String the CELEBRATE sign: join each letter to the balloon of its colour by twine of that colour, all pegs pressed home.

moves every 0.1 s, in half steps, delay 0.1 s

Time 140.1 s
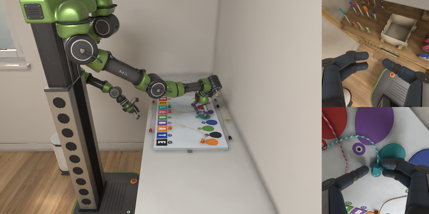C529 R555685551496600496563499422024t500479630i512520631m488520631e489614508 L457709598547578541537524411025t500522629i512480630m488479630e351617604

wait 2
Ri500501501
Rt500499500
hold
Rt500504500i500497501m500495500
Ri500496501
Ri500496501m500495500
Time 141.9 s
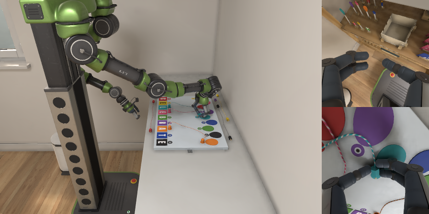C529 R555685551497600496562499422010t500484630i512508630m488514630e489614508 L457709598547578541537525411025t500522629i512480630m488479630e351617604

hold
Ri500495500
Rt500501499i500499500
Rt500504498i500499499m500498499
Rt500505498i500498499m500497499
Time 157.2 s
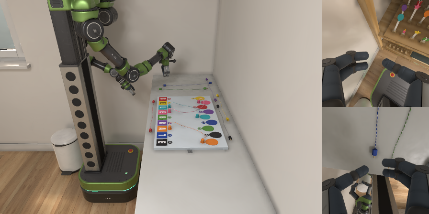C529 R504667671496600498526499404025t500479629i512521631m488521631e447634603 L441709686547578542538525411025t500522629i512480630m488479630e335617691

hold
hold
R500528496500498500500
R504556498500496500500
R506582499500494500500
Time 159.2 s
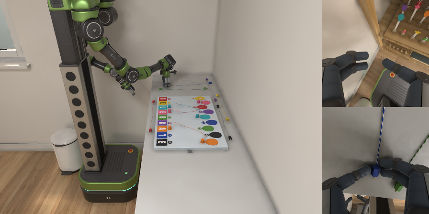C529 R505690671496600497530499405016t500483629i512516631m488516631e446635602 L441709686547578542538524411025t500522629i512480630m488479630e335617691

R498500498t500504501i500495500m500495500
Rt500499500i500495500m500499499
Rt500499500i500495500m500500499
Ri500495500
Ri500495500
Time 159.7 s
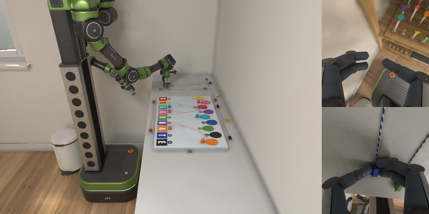C529 R505690671496600497530499405010t500485629i512509631m488514631e446635602 L441709686547578542538524411025t500522629i512480630m488479630e335617691

Ri500494500
Ri500494499
Ri500494499
Ri500498499
Rt500503499i500498498m500498499
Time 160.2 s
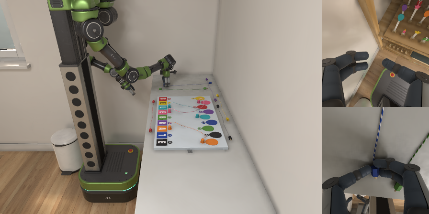C529 R505690671496600497530499404008t500484629i512505632m488514631e446635602 L441709686547578542538524411025t500522629i512480630m488479630e335617691

Rt500504498i500497498m500497499
hold
R498492498
R498480498
R502456498504498496500
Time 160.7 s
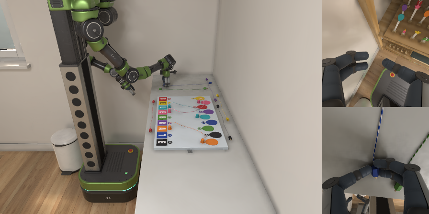C529 R505689671495600497530499405006t500486628i512505631m488513630e446635602 L441709686547578542538524411025t500522629i512480630m488479630e335617691

R508430499507494491500i500497498
R518400498512492483500
R528376496514490477500t500501500i500498499
R541364496517488471500
R553360495519488470500
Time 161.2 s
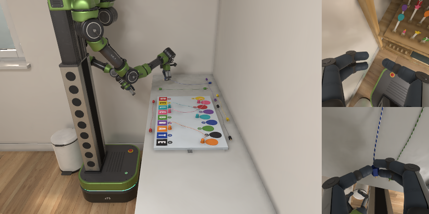C529 R510671671506600504534502406006t500486629i512505631m488512630e446636601 L441709686547578542538524411025t500522629i512480630m488479630e335617691

R563364495519488470500
R571366494519490470500
R577370495517490469500
R579370495517492467500
R581372495517492467500
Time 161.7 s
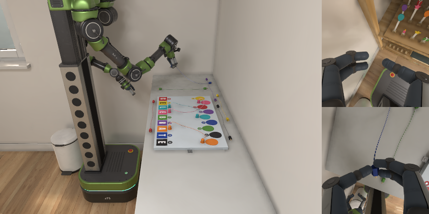C529 R522647671524596516541505409006t500486629i512505631m488512630e451632601 L441709686547578542538524411025t500522629i512480630m488479630e335617691

R581372495519492468500
R581372493519490468500
R579372491519490468500
R575372489519490468500
R571370486519492466500
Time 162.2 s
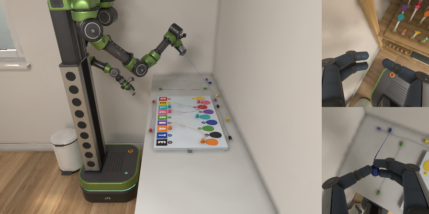C529 R539622671542586530548506413006t500486629i512505631m488512630e461625602 L441709686547578542538524411025t500522629i512480630m488479630e335617691

R564366480519492466500
R553364469519490464500
R534364451519490462500
R512370433521488462500
R481386414521488462500
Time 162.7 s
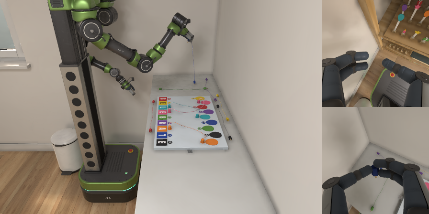C529 R551594665560567544556505417006t500486629i512505631m488512630e471617599 L441709686547578541538524411025t500522629i512480630m488479630e335617691

R457406398519486462500
R434432386517486463500
R422450379517488465500t500502499i500497498
R413470376515488467500t500503499
R409482374513490469500m500498499
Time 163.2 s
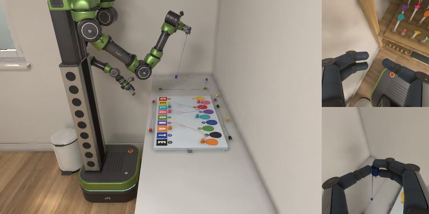C529 R540579644569544557563500423006t500486629i512505631m488512630e467626585 L441709686547578541538524411025t500522629i512480630m488479630e335617691

R405494375513490471500i500496498m500497499
R404500377510490473500t500503499
R408504383510492475500
R415504392510494477500
R428504409508496479500
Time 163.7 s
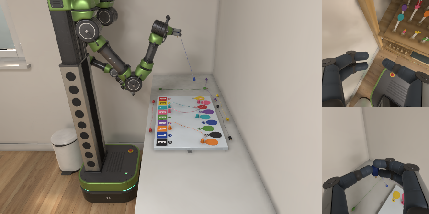C529 R524578622572528563567494426005t500486629i512504631m488512631e456636573 L441709686547578542538525411025t500522629i512480630m488479630e335617691

R440502426508496483500t500503498
R460502452
hold
Rt500502500i500497498m500498499
Rt500501501i500498498
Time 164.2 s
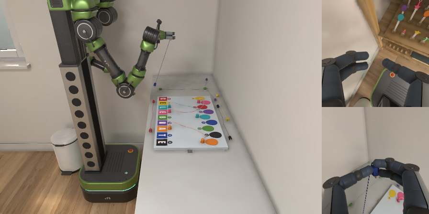C529 R515578611573518566568491427004t500487628i512504631m488512631e446642565 L441709686547578542538525411025t500522629i512480630m488479630e335617691

hold
R498500500
Ri500497498
hold
hold
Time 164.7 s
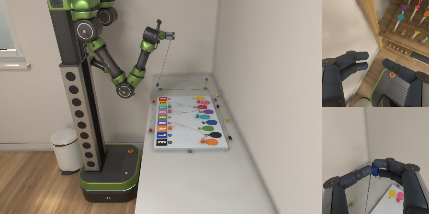C529 R515578611573519566568491427005t500487629i512505631m488512631e446642565 L441709686547578542538525411025t500522629i512480630m488479630e335617691

hold
hold
hold
R498504498
R501526494500502500500
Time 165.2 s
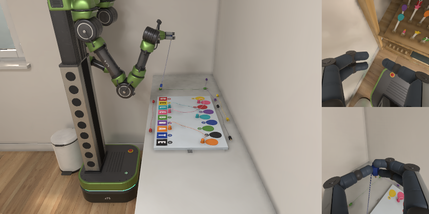C529 R515578611573519566568491427005t500487629i512505631m488512631e446642565 L441709686547578542538525411025t500522629i512480630m488479630e335617691

R503552484500504502500
R509582467500506504500
R517598447499510506500
R533596425500514504500
R546584406500516504500
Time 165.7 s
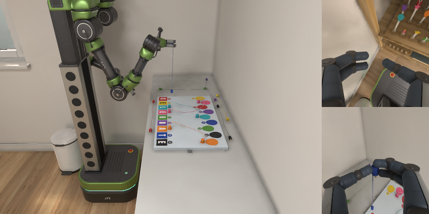C529 R518593604576520562565492424005t500487629i512505631m488512631e434647564 L441709686547578542538525411025t500522629i512480630m488479630e335617691

R560566391500518502500
R566554383500518502500
R569546382500518500500
R571542380500518500500
R571544382498518500500
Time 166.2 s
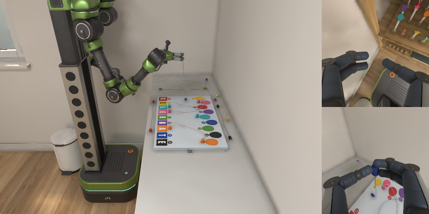C529 R531604582582521554556493417005t500487629i512505631m488512631e433647559 L441709686547578542538525411025t500522629i512480630m488479630e335617691

R571546382498518502500
R568554386498516502500t500502499
R566560387498516504500
R564568391498514504500
R561574395498514504500i500496498
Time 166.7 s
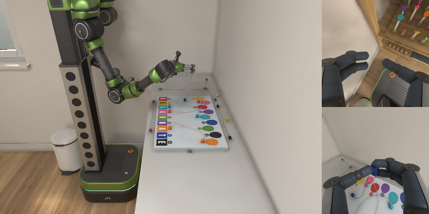C529 R543614561586522545548493413005t500487629i512505631m488512631e437645553 L441709686547578542538525411025t500522629i512480630m488479630e335617691

R559584399498514504500t500503499m500497499
R554594406497512506500m500497498
R550604416497512506500t500504498i500496497m500496498
R543614427495510508500
R535624441495510508500i500495497
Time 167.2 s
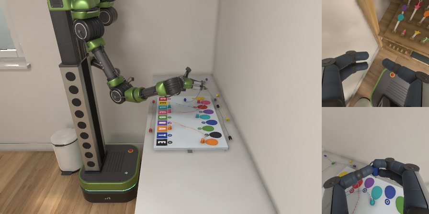C529 R556634541589526538541493409004t500488628i512504631m488512631e442641546 L441709686547578542538525411025t500522629i512480630m488479630e335617691

R526632454495508508500
R519638466495508508500
R512638477495508508500
R507632487495506508500
R503620492497506508500
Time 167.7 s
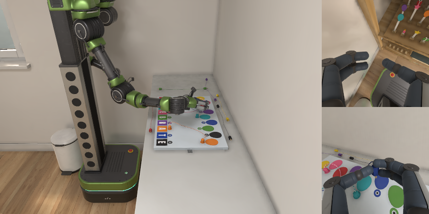C529 R560660533589531533536493407003t500488628i512504631m488512631e443640544 L441709686547578542538525411025t500522629i512480630m488479630e335617691

R500598496497504506500
R498576498497504506500
R498548500t500502500i500497498m500497499
Rt500501500m500498499
hold
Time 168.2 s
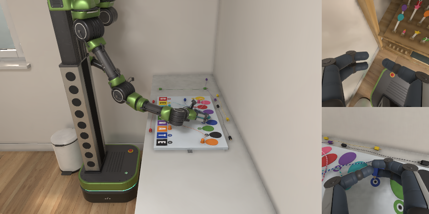C529 R560675533589534530535492407001t500488628i512501630m488512631e445639544 L441709686547578542538525411025t500522629i512480630m488479630e335617691

Rm500497498
hold
hold
hold
R498498502
R498496504
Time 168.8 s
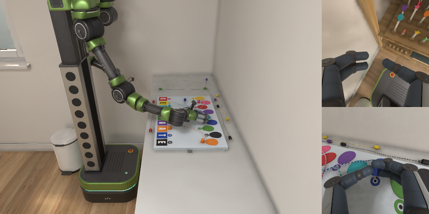C529 R560675533589534530535492406002t500488628i512501630m488512631e445639544 L441709686547578542538525411025t500522629i512480630m488479630e335617691

hold
hold
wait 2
R498510500492498497500
R496520500486496495500
R498524502486496495500
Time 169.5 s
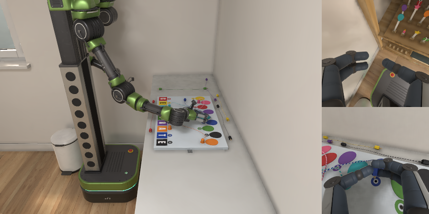C529 R560676533589534530535491407002t500488628i512501630m488512631e444639544 L441709686547578542538525411025t500522629i512480630m488479630e335617691

R502520502
R504516502
R504512502
R502508502
R500506502
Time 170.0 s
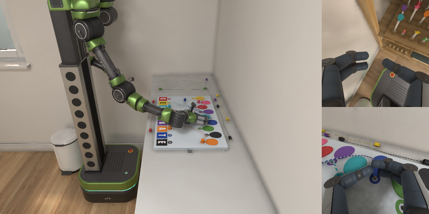C529 R561680533589534530536486408002t500488628i512501630m488512631e445639544 L441709686547578542538525411025t500522629i512480630m488479630e335617691

R492504499
R484502497
R478502494i500501500
R479504492t500501500m500499500
R483506492t500502501i500503501m500498501
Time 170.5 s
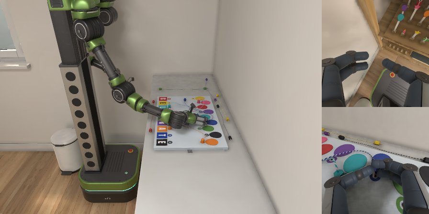C529 R559681533589534530536486408000t500488628i512501629m488510630e444639544 L441709686547578542538525411025t500522629i512480630m488479630e335617691

R488506495t500504501m500496501
R492506499t500504501m500496501
Rt500504500m500496500
Rt500501499i500499500m500499499
Rt500503498i500497499m500497498
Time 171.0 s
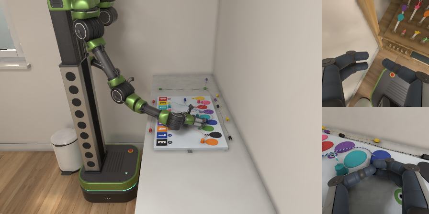C529 R557682532589534530536485408000t500493629i512503630m488506631e443640544 L441709686547578542538525411025t500522629i512480630m488479630e335617691

Rt500503498m500496498
R498502502t500503498
R498498500i500498499
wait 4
R500480502m500499499
R500462502t500497500i500504500m500504500
R500446502t500489501i500512500m500511500
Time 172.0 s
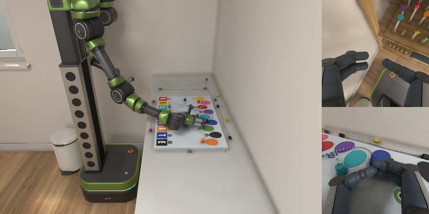C529 R557681532589534530536486408000t500494628i512503630m488504630e443640544 L441709686547578542538525411025t500522629i512480630m488479630e335617691

R498440502t500485502i500517501m500515501
R498438502t500487501m500513501
R498442502
R498458502
hold
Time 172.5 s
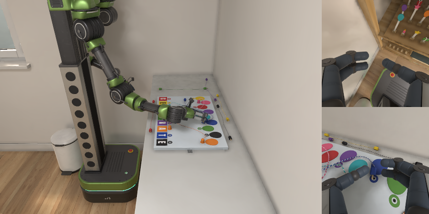C529 R557671532589534530536486408023t500479629i512519631m488519631e441641545 L441709686547578542538525411025t500522629i512480630m488479630e335617691

R498488500
hold
hold
hold
R502502502497500508500
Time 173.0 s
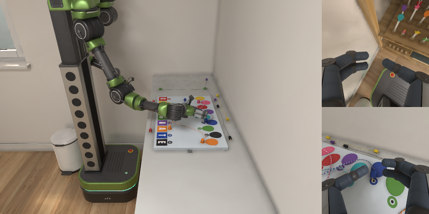C529 R557668532589534530536486408025t500478629i512520631m488521631e441641545 L441709686547578542538525411025t500522629i512480630m488479630e335617691

R504504504494500518500
R505508507489502531500
R505508507487502539500
R507510507484504545500
R507510507482504547500
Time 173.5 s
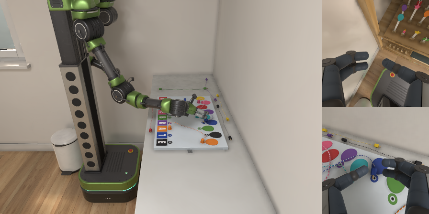C529 R558670532581552526538487408025t500478629i512520631m488521631e445639545 L441709686547578542538525411025t500522629i512480630m488479630e335617691

R507514507482506549500
R509512507482506549500
R509514507482504549500
R507512507482504549500
R507510507482502549500
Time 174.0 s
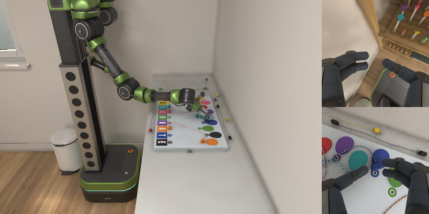C529 R560674533560578516539488409025t500478629i512520631m488521631e455633545 L441709686547578542538525411025t500522629i512480630m488479630e335617691

R505508507482502547500
R503506506484500545500
R501508506484500541500
R505518507489500529500
R509532507
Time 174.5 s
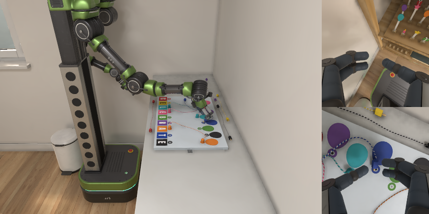C529 R560676534536593507542490410025t500478629i512520631m488521631e467624545 L441709686547578542538525411025t500522629i512480630m488479630e335617691

R512538505
R510536503
R508524501
R504516500
hold
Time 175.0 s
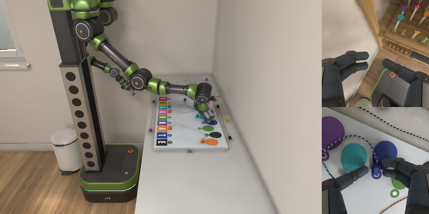C529 R562683535533594506542491410025t500478629i512520631m488521631e471620545 L441709686547578542538525411025t500522629i512480630m488479630e335617691

R500502502
hold
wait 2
R498500500t500504501i500495500m500496500
R500500500t500505501m500495500
Rt500505500i500494500m500495500
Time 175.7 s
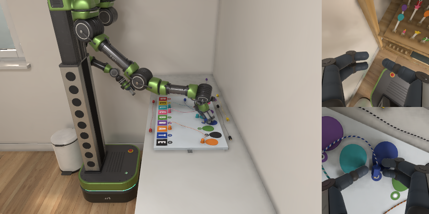C529 R563684535533594506542491410022t500480630i512518631m488519631e471620544 L441709686547578542538525411025t500522629i512480630m488479630e335617691

Rt500506500i500494500m500495500
R498490502t500506500i500494500m500495500
R498482502t500505500i500494500m500495500
R498476500503502494500t500506500i500494500m500494500
R500474498507502489500t500500499i500494499m500500499
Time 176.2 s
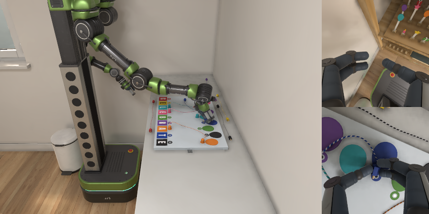C529 R563682535533594506542491410007t500488630i512510631m488513631e471620545 L441709686547578542538525411025t500522629i512480630m488479630e335617691

R498474496514502481500t500501499i500499499m500498498
R498476496518502474500t500503498i500499499m500496497
R494482495523502466500t500505497i500499498m500495497
R492486497526502458500
R490490499526500456500m500494497
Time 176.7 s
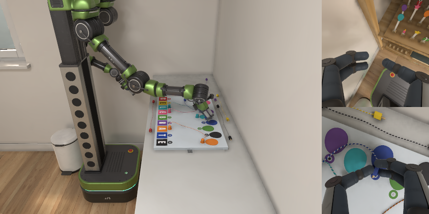C529 R563678534545589513540493409004t500489629i512507630m488513631e465625543 L441709686547578542538525411025t500522629i512480630m488479630e335617691

R490492499524500454500t500503499
R490490497522500452500
R490492495520500450500
R488492495519500449500
R486494495517502449500
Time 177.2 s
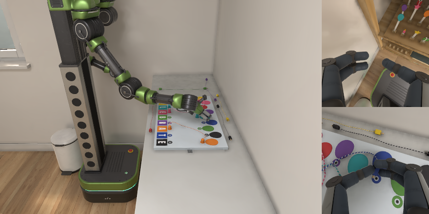C529 R562676534571565527538496408002t500490628i512506629m488513632e452635543 L441709686547578542538525411025t500522629i512480630m488479630e335617691

R486496495514502453500
R486498497512504457500
R488500497509504465500
R490500499506504472500
R492500499504502482500
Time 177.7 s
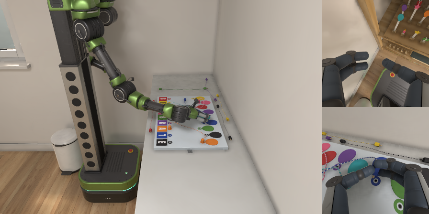C529 R561675533587539530535494407002t500490628i512506629m488513632e445639544 L441709686547578542538525411025t500522629i512480630m488479630e335617691

R496498500501502490500t500502500m500493496
hold
hold
hold
R498506502486494497500
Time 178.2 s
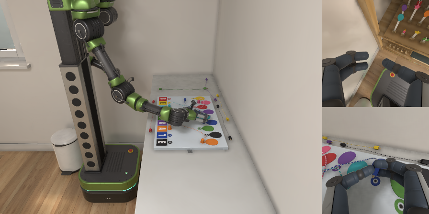C529 R560675533589534529534492406002t500490629i512506629m488513632e444640544 L441709686547578542538525411025t500522629i512480630m488479630e335617691

R500512502475488492500
R500516504463484489500
R500516504461484489500
R498512504471488491500
R498506502482494494500
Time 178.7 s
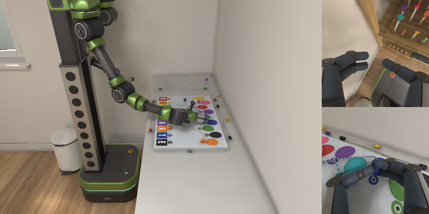C529 R560678533589534530540474412002t500490629i512506629m488513632e445639544 L441709686547578542538525411025t500522629i512480630m488479630e335617691

hold
hold
hold
R498502502
R500504502502502500500
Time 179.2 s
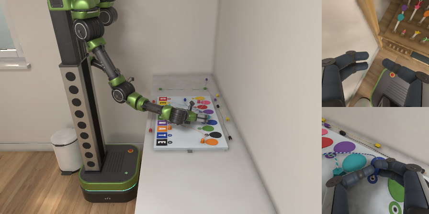C529 R560678533589534530541469414002t500490629i512506629m488513632e444639545 L441709686547578542538525411025t500522629i512480630m488479630e335617691

R500508502
R502508500
R502508500
R500506500
R492504499
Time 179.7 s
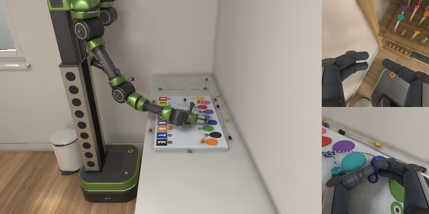C529 R561680533589534529540469414002t500490629i512506629m488513632e445639545 L441709686547578542538525411025t500522629i512480630m488479630e335617691

R484504497
R480506494
R479508492
R481512492500500502500
R484514495
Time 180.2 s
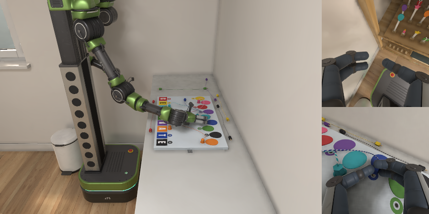C529 R558680532589534529540469414003t500489630i512505627m488513632e443640545 L441709686547578542538525411025t500522629i512480630m488479630e335617691

R488516495t500502498i500501502m500492495
hold
R494514499
Ri500502503m500492494
hold
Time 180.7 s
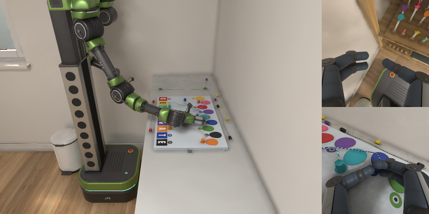C529 R557681532589534529540469414002t500490629i512504627m488513632e443640545 L441709686547578542538524411025t500522629i512480630m488479630e335617691

hold
R496512504m500493495
R493512507
Rm500492495
R493512507i500503504
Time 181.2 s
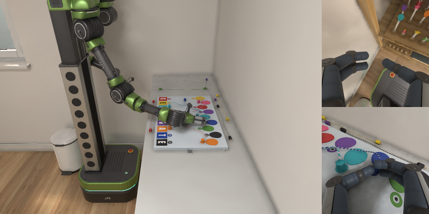C529 R557681532589534529540469414002t500490629i512504627m488514632e442640545 L441709686547578542538525411025t500522629i512480630m488479630e335617691

R497512506t500503498i500501502m500494497
R502512504
R502510502
R500510498
hold
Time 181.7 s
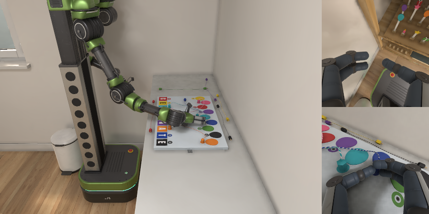C529 R557681533589534529540469414000t500492628i512504627m488514632e442641545 L441709686547578542538524411025t500522629i512480630m488479630e335617691

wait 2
R500504500500500500500t500501500i500501501m500497499
R498498502t500501500i500499500m500499500
R498494502t500498500i500502500m500502500
R498490502t500497500i500503500m500503500
R498480504503502506500t500495500i500505500m500505499
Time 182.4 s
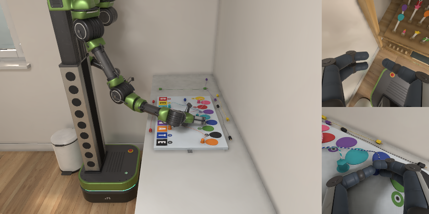C529 R557681532589534529540469414001t500491628i512504627m488514632e442641545 L441709686547578542538525411025t500522629i512480630m488479630e335617691

R497470506509506513500t500491500i500511501m500508499
R499462508512508519500t500491501i500512502m500505499
R501462510514510521500t500493501i500511502m500502499
R503470516514510521500t500496501i500507502
R504480520516510522500i500504502
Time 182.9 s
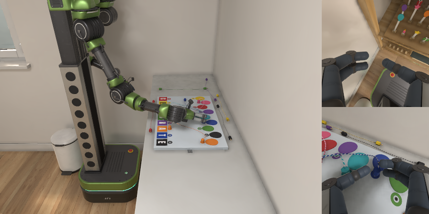C529 R557676533587540528539477411021t500481629i512517629m488521631e441641546 L441709686547578542538525411025t500522629i512480630m488479630e335617691

R504488524516508522500
R506494525514508521500
R504504520511506515500
R503514512
R502526504
